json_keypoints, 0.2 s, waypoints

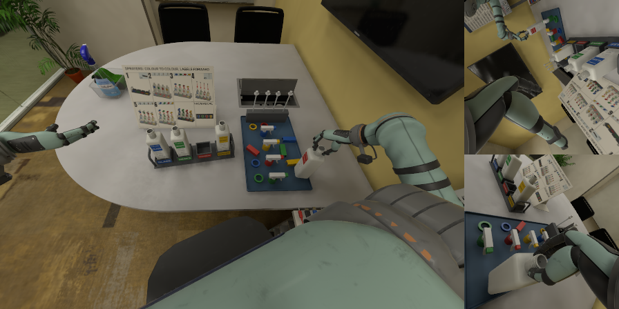R 256 -456 210, 0 0 -100, 96 27 0, 18, tips 13 23 104, 20 53 106, 5 54 105. L 516 224 341, 87 -35 -34, 37 93 0, 81, tips 13 10 103, 18 -89 104, 3 -90 105. Base. Head -24 53. Camera 101 -30 651, 49 -24 -84, -40 -92 3
{"right": {"points": [256.6, -455.8, 330.1, 238.1, -460.8, 210.1, 274.3, -450.7, 210.0], "thumb": [13.0, 23.3, 104.1], "index": [20.2, 53.3, 105.5], "middle": [5.2, 53.6, 105.0]}, "left": {"points": [411.4, 265.3, 382.1, 534.7, 270.3, 341.0, 497.6, 176.9, 341.1], "thumb": [12.8, 10.4, 103.3], "index": [17.8, -89.0, 104.3], "middle": [3.4, -89.5, 105.2]}, "base": [0.0, 0.0, 0.000], "head": [-0.414, 0.918]}

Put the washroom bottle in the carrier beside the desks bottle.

{"right": {"points": [252.2, -437.0, 367.1, 240.9, -440.8, 247.1, 262.6, -433.1, 247.1], "thumb": [15.0, 42.1, 98.0], "index": [18.1, 42.9, 102.4], "middle": [5.0, 45.2, 101.8]}, "left": {"points": [411.1, 265.5, 382.0, 534.5, 270.5, 341.1, 497.3, 177.0, 341.2], "thumb": [12.7, 10.3, 103.3]}, "base": [0.1, -0.1, 0.000]}
